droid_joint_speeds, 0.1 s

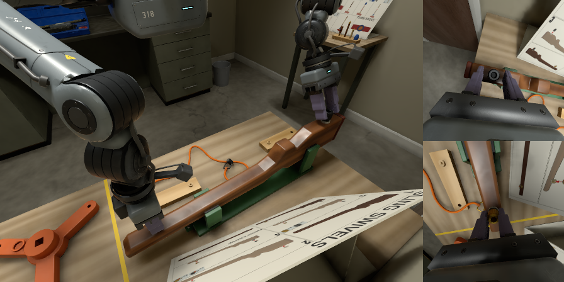R joints 99 32 -125 78 -61 13 -132, 569 -282 111, 0 0 -100, 100 -2 0, 24. L joints 103 47 -116 111 -58 -27 -27, 566 243 192, 53 3 -85, 6 -100 0, 44. Torso joints 590. Camera 813 -254 528, -65 33 -68, 50 87 -5

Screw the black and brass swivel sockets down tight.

[0.00, -0.01, 0.00, -0.01, 0.00, 0.00, 0.00, 1.00, 0.01, -0.06, 0.06, -0.15, -0.13, 0.29, 0.08, 0.53, 0.001]
